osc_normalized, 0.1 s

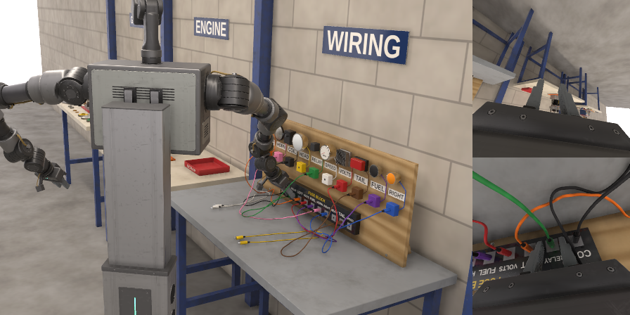R 654 -448 70, 37 -52 -77, 81 59 0, 30. L 383 487 137, 69 -18 -71, 26 97 0, 30. Base. Camera -1596 -483 865, 95 12 -27, 13 -99 3

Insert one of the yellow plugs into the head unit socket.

[-0.008, 0.010, 0.019, 0.000, 0.000, 0.000, 0.45, 0.000, 0.000, 0.000, 0.000, 0.000, 0.000, 0.46, 0.000, 0.000, 0.000]
